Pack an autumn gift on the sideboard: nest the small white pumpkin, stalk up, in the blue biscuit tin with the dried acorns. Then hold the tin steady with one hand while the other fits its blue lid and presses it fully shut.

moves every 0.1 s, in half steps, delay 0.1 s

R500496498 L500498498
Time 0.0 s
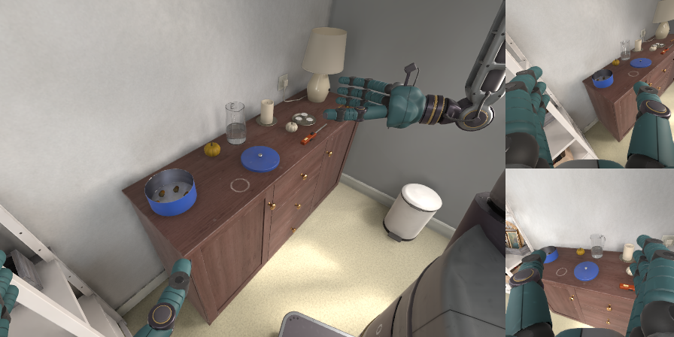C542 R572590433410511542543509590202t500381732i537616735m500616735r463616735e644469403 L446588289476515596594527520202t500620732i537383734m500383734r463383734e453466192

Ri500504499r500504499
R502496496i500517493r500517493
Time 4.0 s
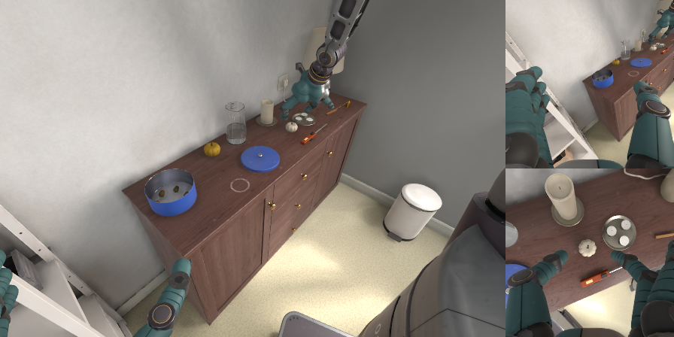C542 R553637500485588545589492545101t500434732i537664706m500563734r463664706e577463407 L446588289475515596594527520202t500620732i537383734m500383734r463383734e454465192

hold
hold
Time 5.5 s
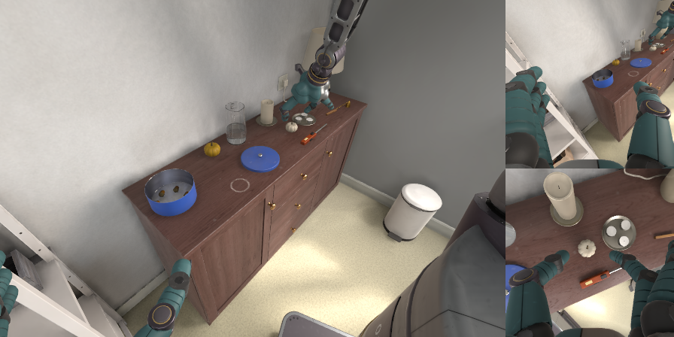C542 R553640501486588545589491545085t500441732i537664706m500554734r463664706e574467408 L446588289475515596594527520202t500620732i537383734m500383734r463383734e454465192

R492544512t500505499i500495504m500493499r500495504
R494534508t500504500i500501500m500496500r500501500
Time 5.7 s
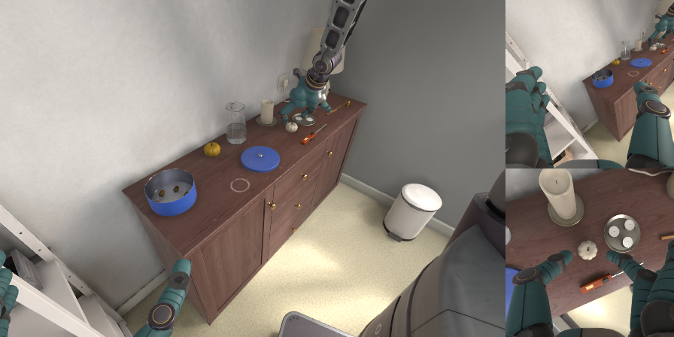C542 R552646503486588545589491545080t500444732i537664707m500552734r463664707e573472410 L445588289475515596594527520202t500620732i537383734m500383734r463383734e454465192

R496526504t500509500m500495500
R496522502t500504500m500496500
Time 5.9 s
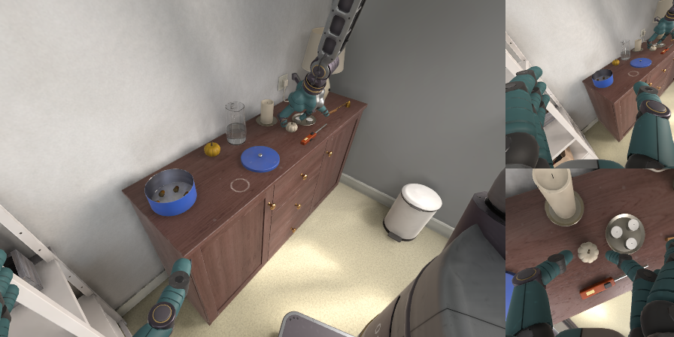C542 R551650504486588545589492545072t500447732i537663708m500548734r463663708e572476411 L445588289476515596594527520202t500620732i537383734m500383734r463383734e454465192

R498520502t500504500m500496500
R500518502t500501500i500499500m500498500r500499500
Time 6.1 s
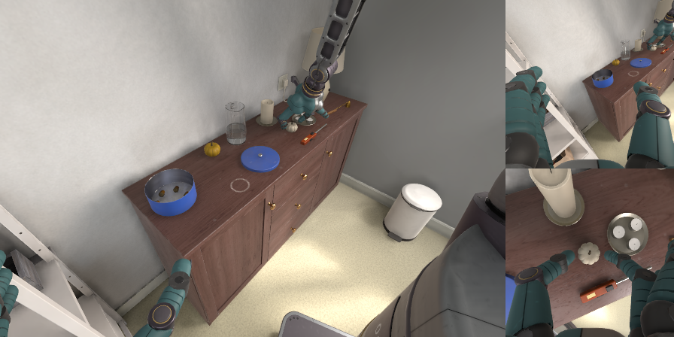C542 R551652504486588545589491545067t500450732i537664707m500546734r463664707e571478412 L445588289475515596594527520202t500620732i537383734m500383734r463383734e454465192

R502510500t500505499i500495504m500494499r500495504
Rt500503500i500501500m500499500r500501500
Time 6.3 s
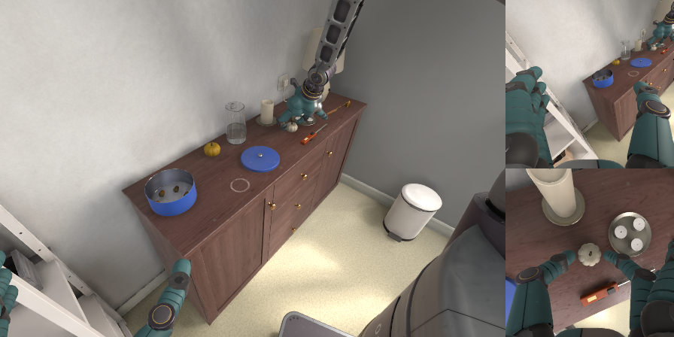C542 R551655504486588545589491545065t500451732i537663707m500544734r463663707e570480412 L445588289475515596594527520202t500620732i537383734m500383734r463383734e454465192

R500494496i500501500m500496500r500501500
Rt500500501i500502498m500500501r500502498
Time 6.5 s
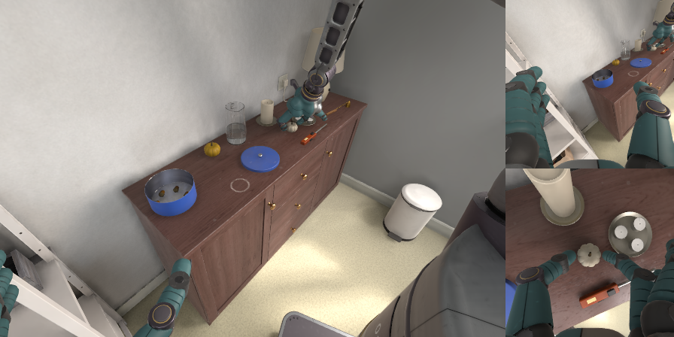C542 R551655504486588545589491545060t500454731i537663707m500542734r463663707e570480412 L446588289476515596594527520202t500620732i537383734m500383734r463383734e454465192

Rt500504501m500496501
Rm500496500
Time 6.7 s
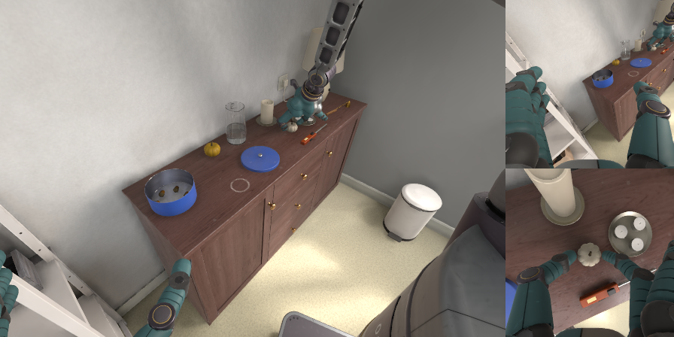C542 R551655504486588545589491545059t500454732i537662709m500541734r463662709e570480412 L445588289475515596594527520202t500620732i537383734m500383734r463383734e454465192

Rt500505500m500495500
Rt500506500m500495500
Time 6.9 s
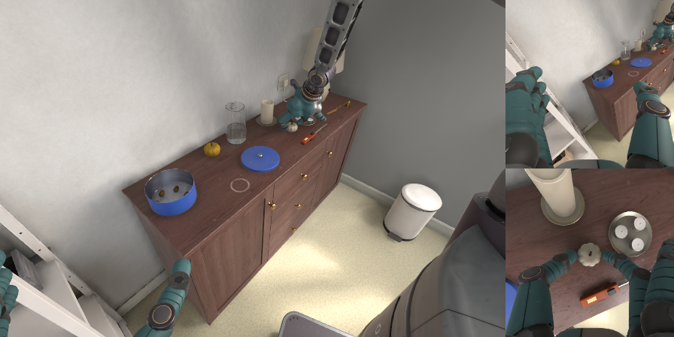C542 R550655504486588545589491545053t500457732i537658712m500538735r463658712e570480412 L445588289476515596594527520202t500620732i537383734m500383734r463383734e454465192

Rt500501500m500499500
Rt500503499i500505495m500495498r500505495
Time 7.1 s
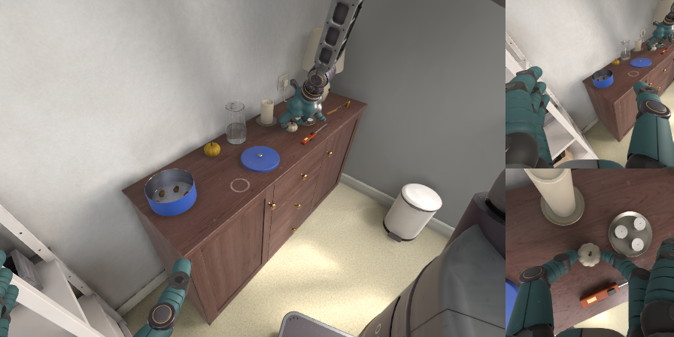C542 R551655504486588545589491545051t500458732i537657713m500538735r463657713e569480412 L445588289476515596594527520202t500620732i537383734m500383734r463383734e454465192

Rt500506498i500501499m500489497r500501499
Rt500509497i500495504m500486496r500495504
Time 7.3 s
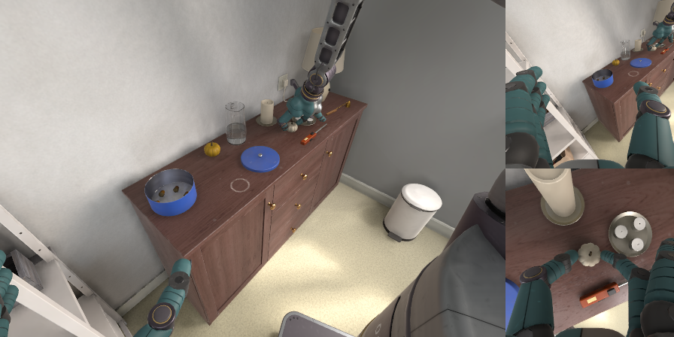C542 R551655504486588545589491545050t500459732i537656714m500537734r463656714e570480412 L445588289476515596594527520202t500620732i537383734m500383734r463383734e454465192

Ri500493506r500493506
Rt500509498i500493505m500486496r500493505
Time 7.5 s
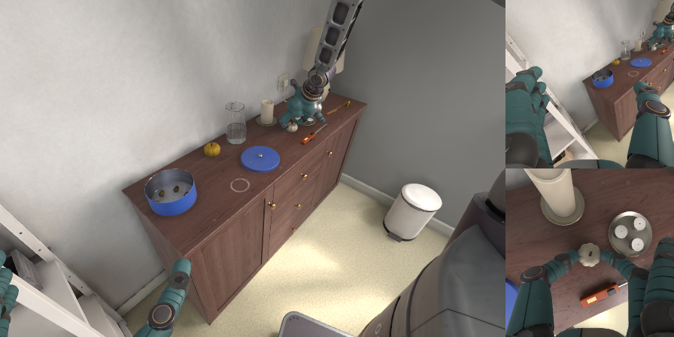C542 R551655504486588545589491545048t500460732i537649719m500536734r463649719e570480412 L445588289476515596594527520202t500620732i537383734m500383734r463383734e454465192

Ri500494504r500494504
hold
Ri500493504r500493504
hold
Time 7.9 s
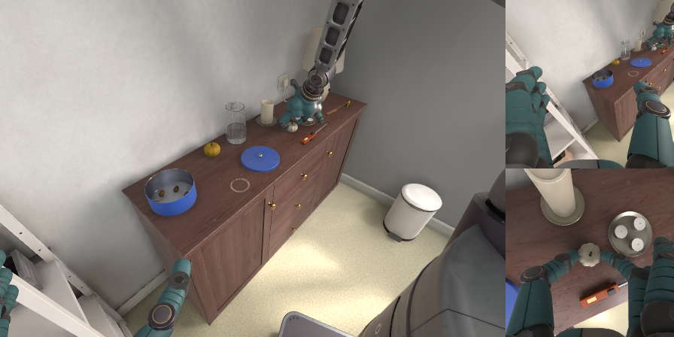C542 R551655504486588545589491545048t500460732i537644723m500536734r463644723e570480412 L445588289476515596594527520202t500620732i537383734m500383734r463383734e454465192

Ri500493504r500493504
R500494498i500493504r500493504
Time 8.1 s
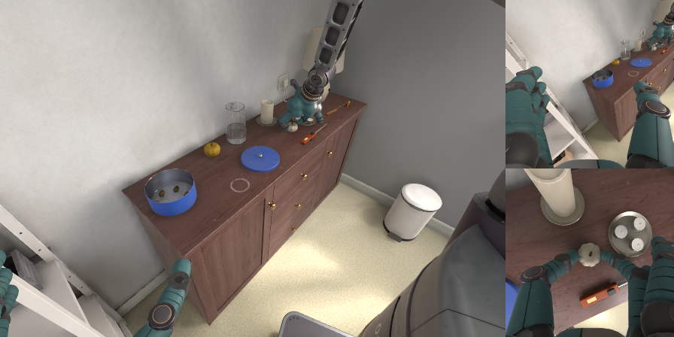C542 R551655504486588545589491545048t500460732i537639725m500536734r463639725e570480412 L445588289476515596594527520202t500620732i537383734m500383734r463383734e454465192

Ri500493504r500493504
hold
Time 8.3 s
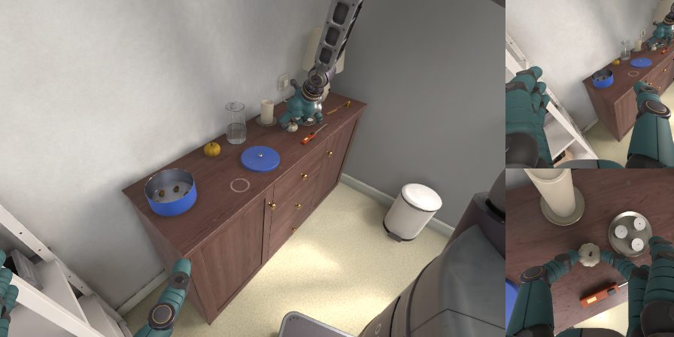C542 R550655504486588545589491545048t500460732i537635728m500536734r463635728e570480412 L445588289476515596594527520202t500620732i537383734m500383734r463383734e454465192

R500496498
Ri500497501r500497501
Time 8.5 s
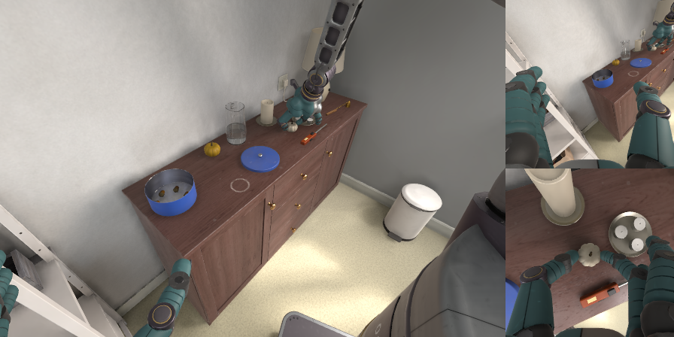C542 R550655504486588545589491545048t500460732i537632730m500536734r463632730e569480412 L445588289476515596594527520202t500620732i537383734m500383734r463383734e454465192

R500486496
R498464492
R492438488500498500500i500497501r500497501
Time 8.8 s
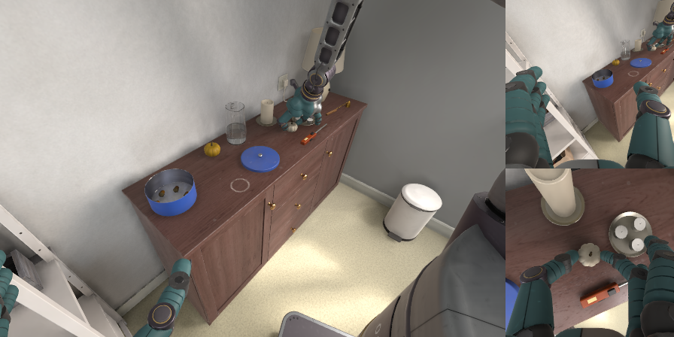C542 R550654504486588546589491545048t500460732i537629730m500536734r463629730e569477411 L445588289476515596594527520202t500620732i537383734m500383734r463383734e454465192

R485416482
R473406471498498500500i500496501r500496501
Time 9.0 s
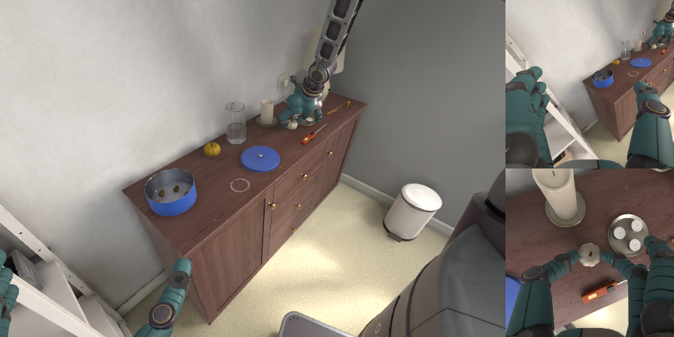C542 R549647503485588546589491545048t500460732i537628731m500536734r463628731e569470408 L445588289476515596594527520202t500620732i537383734m500383734r463383734e454466191

R457410457498498500500
R442428444498494500500
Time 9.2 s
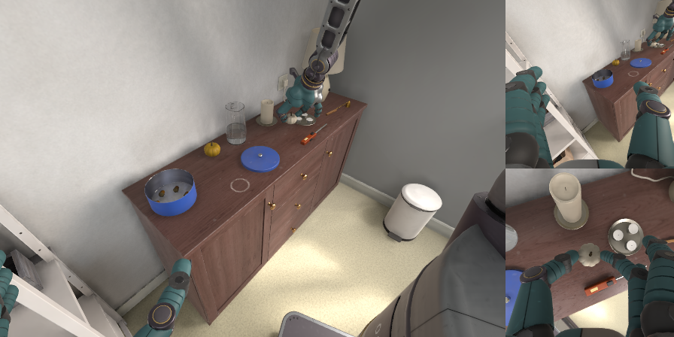C542 R546637500485588546589491546048t500460732i537625732m500536734r463625732e568461404 L445588289476515596594527520202t500620732i537383734m500383734r463383734e454466191

R428452432496490498500
R424472426494488498500
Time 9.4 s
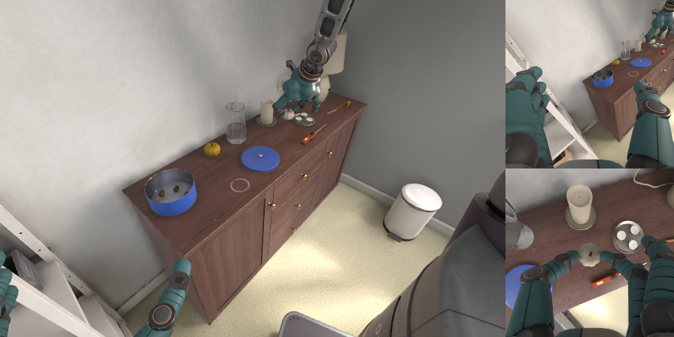C542 R540630494484588545587492548048t500460732i537624732m500536734r463624732e564456399 L445588289475515596594527520202t500620732i537383734m500383734r463383734e453466192

R420486424494488500500
R420492422496490500500
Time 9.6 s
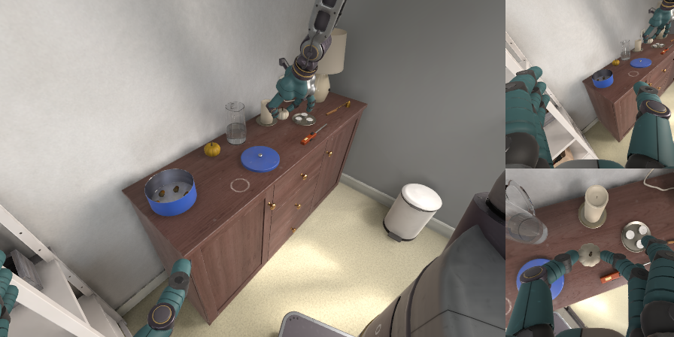C542 R532628486482589543585492552048t500460732i537624732m500536734r463624732e560453396 L445588289476515596594527520202t500620732i537383734m500383734r463383734e453466192

R420492420496490500500
R418490420496490500500
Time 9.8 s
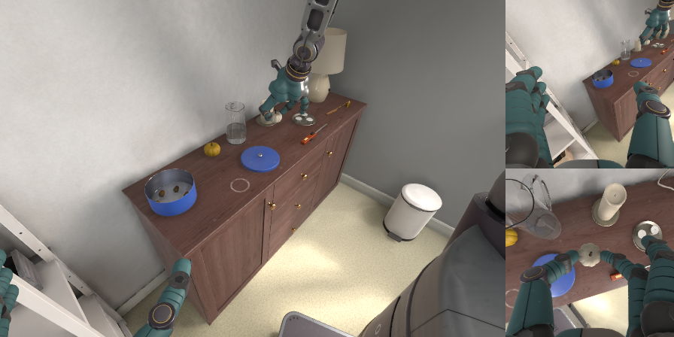C542 R523628478480589541583493555048t500460732i537624732m500536734r463624732e552451391 L446588289475515596594527520202t500620732i537383734m500383734r463383734e454465192

R420490424496490500500
R418492422496492500500
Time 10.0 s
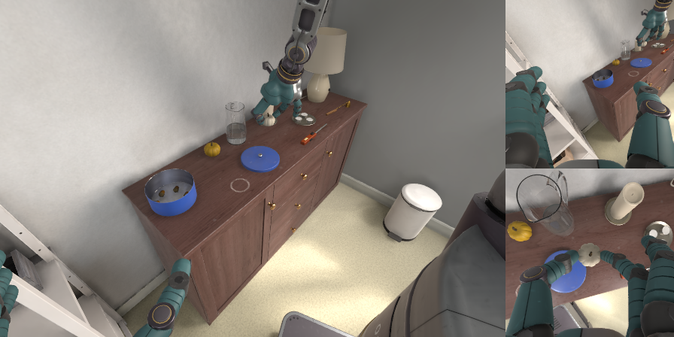C542 R515627470479590539581494558048t500460732i537624732m500536734r463624732e547449387 L445588289475515596594527520202t500620732i537383734m500383734r463383734e454465192

R420492422498492498500
R420492422498490498500
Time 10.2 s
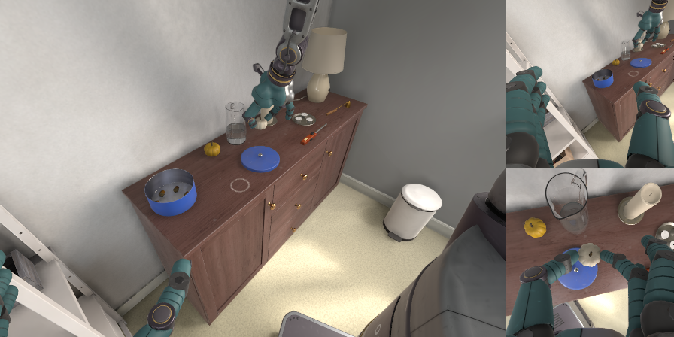C542 R506627462478590538580494560048t500460732i537624732m500536734r463624732e540448381 L445588289475515596594527520202t500620732i537383734m500383734r463383734e454465192

R420490422496490500500
R422492422496490500500
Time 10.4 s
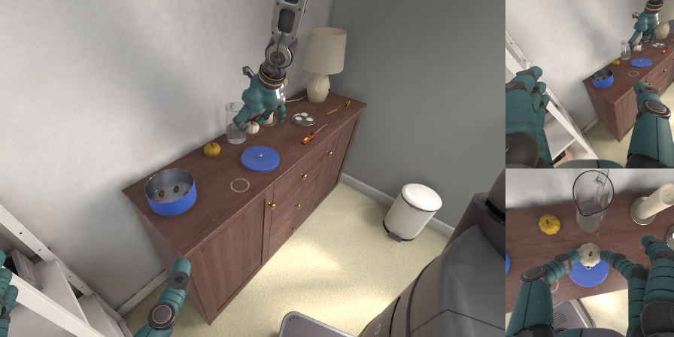C542 R498626454477590537577494563048t500460732i537624732m500536734r463624732e535446376 L445588289475515596594527520202t500620732i537383734m500383734r463383734e454465192

R422492424496490500500
R420492424498490500500
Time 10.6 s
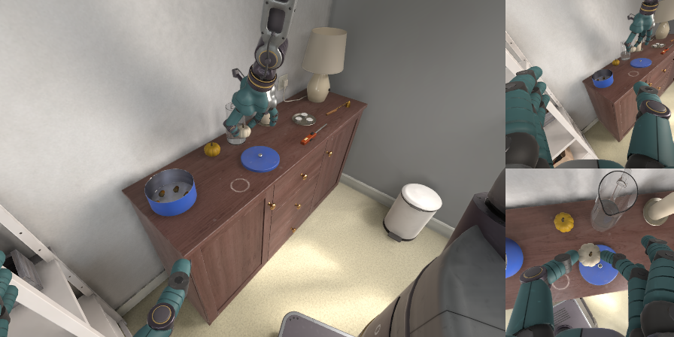C542 R490626446476591534575495566048t500460732i537624732m500536734r463624732e530446371 L445588289475515596594527520202t500620732i537383734m500383734r463383734e454465192

R420492424498490500500
R420492422496492500500
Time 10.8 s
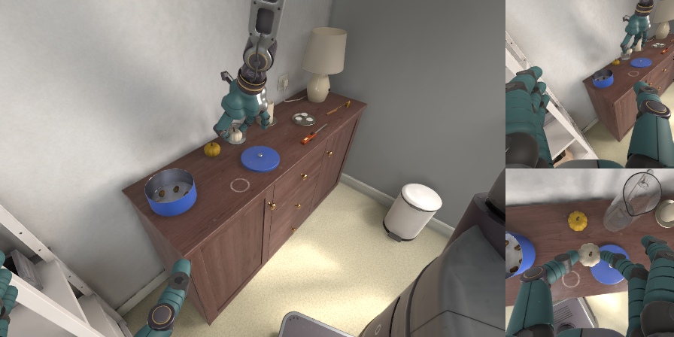C542 R481625438475591533573495568048t500460732i537624732m500536734r463624732e525445365 L445588289475515596594527520202t500620732i537383734m500383734r463383734e454465192

R422490424496492502500
R422490426496490502500
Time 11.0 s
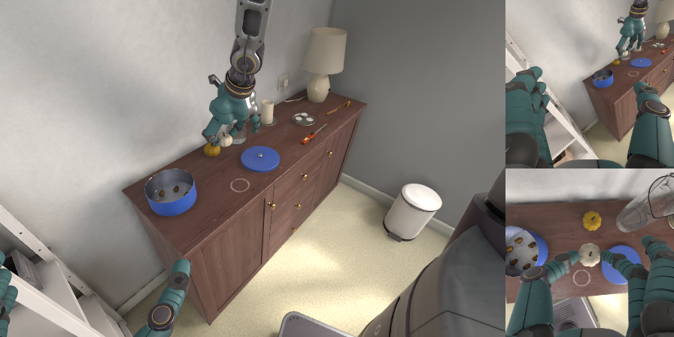C542 R473624430475592531571496570048t500460732i537624732m500536734r463624732e522444360 L445588289475515596594527520202t500620732i537383734m500383734r463383734e454465192

R422492424498490502500
R422492424498490500500
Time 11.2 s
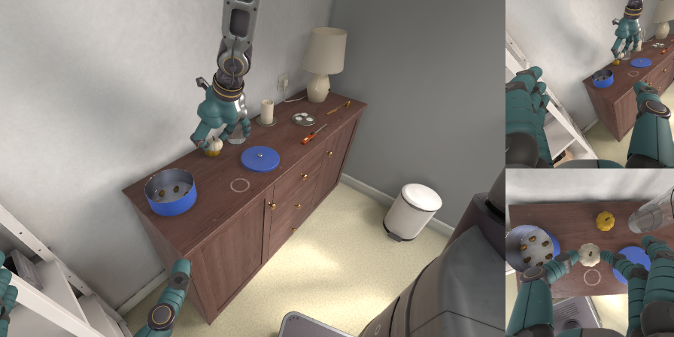C542 R462624420473592529568497573048t500460732i537624732m500536734r463624732e519444356 L445588289475515596594527520202t500620732i537383734m500383734r463383734e454465191

R422492422496490500500
R422492426496488502500
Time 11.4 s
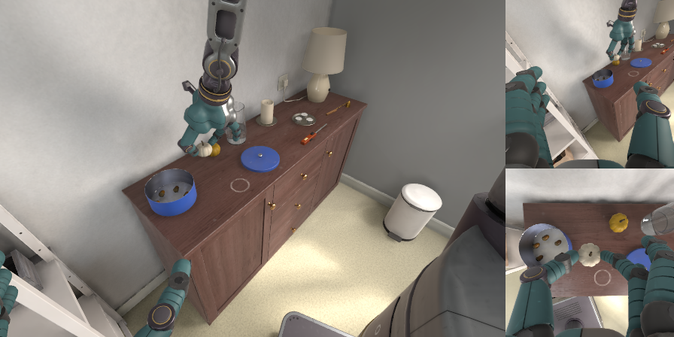C542 R456623414473592528566497575048t500460732i537624732m500536734r463624732e516444352 L445588289475515596594527520202t500620732i537383734m500383734r463383734e454465192

R422496426496488502500
R426506428496488502500
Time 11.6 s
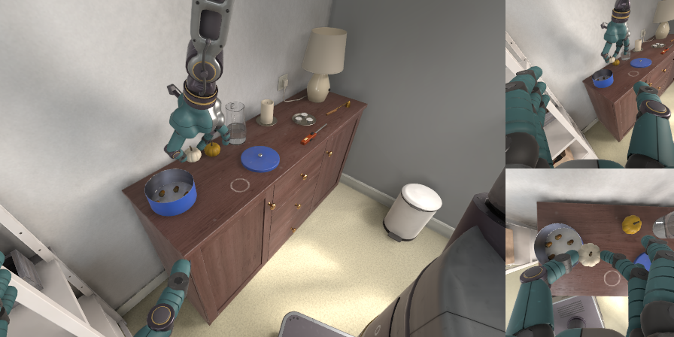C542 R448623406471592526563498578048t500460732i537624732m500536734r463624732e514445350 L445588289476515596594527520202t500620732i537383734m500383734r463383734e454465192

R430520432496490502500
R442532442
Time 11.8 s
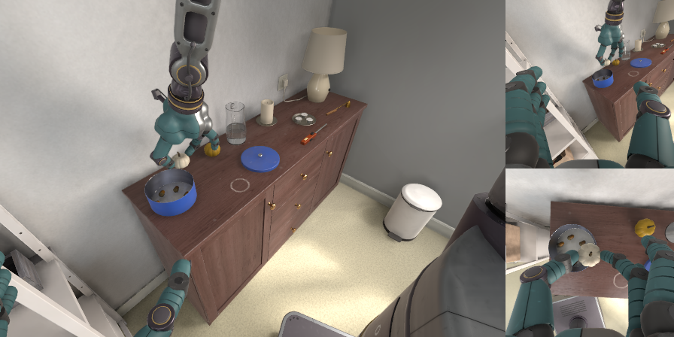C542 R440624399471593524560499580048t500460732i537624732m500536734r463624732e511447348 L445588289475515596594527520202t500620732i537383734m500383734r463383734e454465192

R461534459498496502500
R481526479
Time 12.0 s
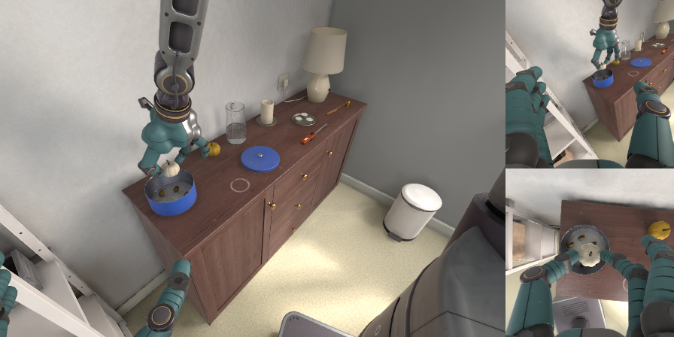C542 R433628393471593522559499581048t500460732i537624732m500536734r463624732e507451345 L445588289475515596594527520202t500620732i537383734m500383734r463383734e454465192

R496512494
hold
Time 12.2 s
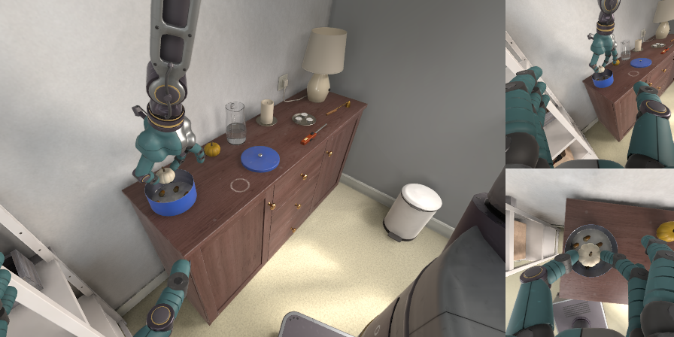C542 R432631391470593522558499581048t500460732i537624732m500536734r463624732e506453345 L445588289476515596594527520202t500620732i537383734m500383734r463383734e454465192

hold
hold
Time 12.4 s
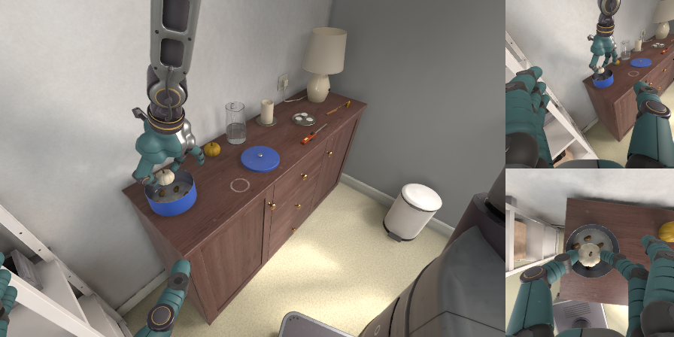C542 R432631391470593522558500581048t500460732i537624732m500536734r463624732e506453345 L445588289475515596594527520202t500620732i537383734m500383734r463383734e454465191

R502496500
hold
